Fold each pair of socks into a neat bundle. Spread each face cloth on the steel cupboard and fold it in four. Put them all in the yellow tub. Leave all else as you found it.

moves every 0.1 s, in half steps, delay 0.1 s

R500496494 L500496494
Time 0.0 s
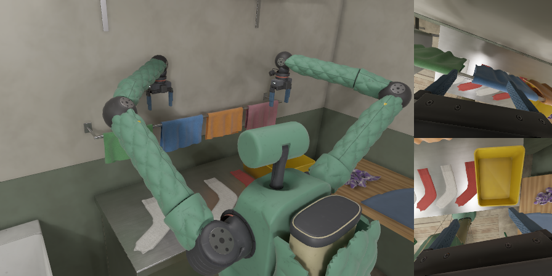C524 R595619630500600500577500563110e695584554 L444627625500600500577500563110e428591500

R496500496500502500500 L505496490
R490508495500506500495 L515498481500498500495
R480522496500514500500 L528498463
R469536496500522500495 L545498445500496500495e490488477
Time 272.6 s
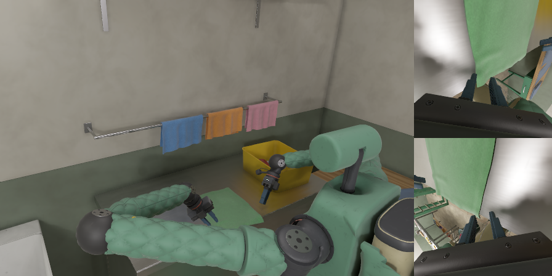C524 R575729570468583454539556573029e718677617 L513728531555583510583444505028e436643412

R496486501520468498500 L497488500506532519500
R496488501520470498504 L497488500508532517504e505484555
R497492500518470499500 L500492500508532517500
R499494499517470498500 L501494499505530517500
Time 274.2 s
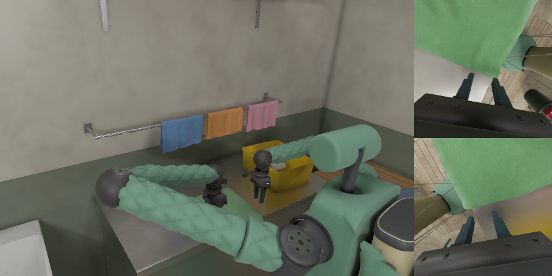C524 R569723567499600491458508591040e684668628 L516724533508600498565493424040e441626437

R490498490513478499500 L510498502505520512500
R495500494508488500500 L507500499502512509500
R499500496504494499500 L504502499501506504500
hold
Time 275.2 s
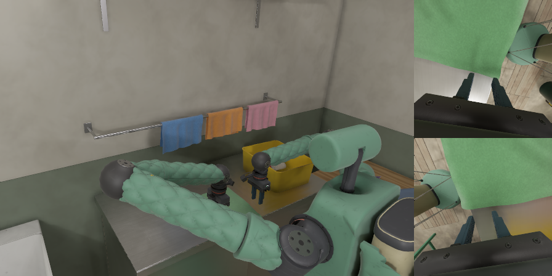C524 R567723566500600500446501584040e676667629 L518723534500600500555500416040e444622442

Re493500501 Le496508520
Re493502501 Le496508522
Re492504500 Le496510522
Re492500500 Le496508522
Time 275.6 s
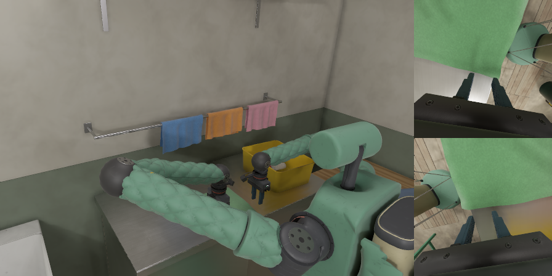C524 R567723566500600500446501584040e676665629 L518723534500600500555500416040e443621442

Re492498500 Le495506524
Re492498500 Le495504524
Re492496500 Le496502525
Re492496500 L502504496e496502525
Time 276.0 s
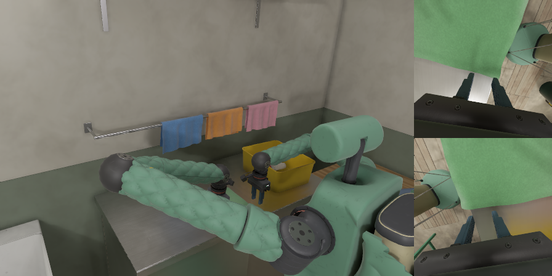C524 R567723566501600500446501584040e676662629 L518723534500600500555500416040e443617445

R500502497e492492500 Le496502525
Re492490500 Le496500528
Re490490498 Le496500528
Re490490498 Le496498528
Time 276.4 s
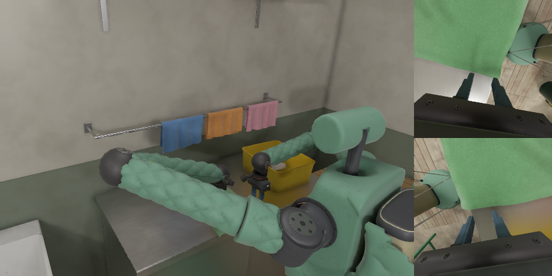C524 R567724566501600499446501584040e676659629 L518724534500600500555500416040e442615447

Re490490498 L501502499e498498527
Re489486500 Le499498528
Re489486500 Le498498527
Re490486498 Le498498527
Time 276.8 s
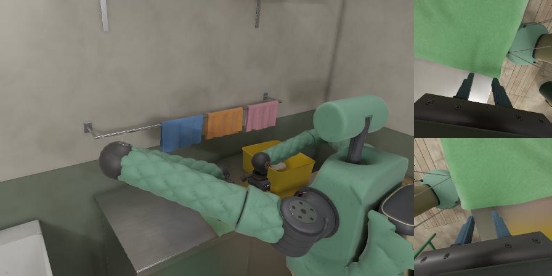C524 R567724566501600500446501584040e676654628 L518724534500600500555500416040e442610451

Re489486497 Le498496527
Re487484498 Le500496527
Re487486498 Le499498525
Re487486498 Le500500524
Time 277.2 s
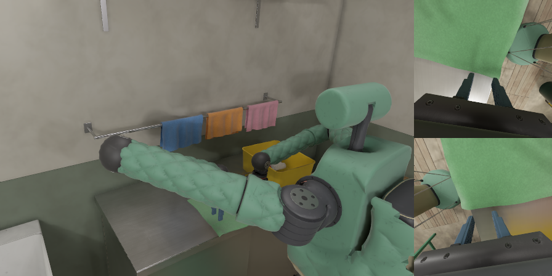C524 R567724566501600500446501584040e676649628 L518724534500600500555500416040e441606454

Re487486498 Le500500524
Re487488498 Le500500524
Re486484497 Le502498523
Re486482497 Le502498523
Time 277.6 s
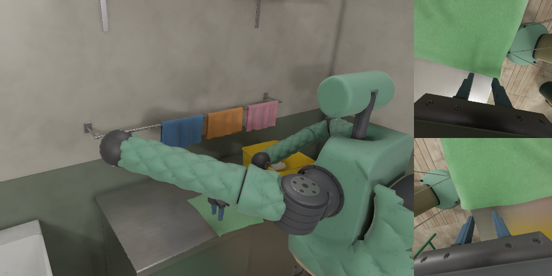C524 R567724566501600499446501584040e675645627 L518724534500600500555500416040e441603457

Re486482497 Le503498524
Re485482495 Le503496524
Re483482497 Le503496524
R502500496e483480497 Le505496523
